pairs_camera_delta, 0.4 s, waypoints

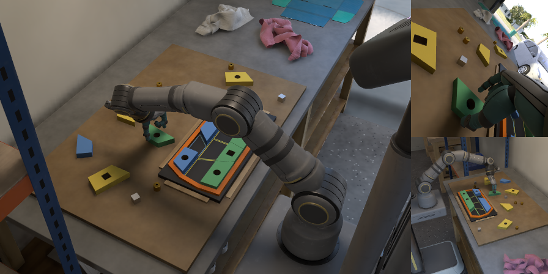R -140 -17 1337, -1 72 69, 62 -54 57, 36, tips 13 6 105, 12 73 106, 5 36 62. Base. Camera 1798, 1 -72 -69

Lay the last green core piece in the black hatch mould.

position x=+1 y=+9 z=+10 rotation rx=+0.0 ry=-0.1 rz=+0.0 grip=-4 thumb thumb_x=+0 thumb_y=+4 thumb_z=+0 index index_x=+0 index_y=-3 index_z=+0 middle middle_x=+0 middle_y=+0 middle_z=+0 | base forward=+0 left=+0 turn_left=+0.0
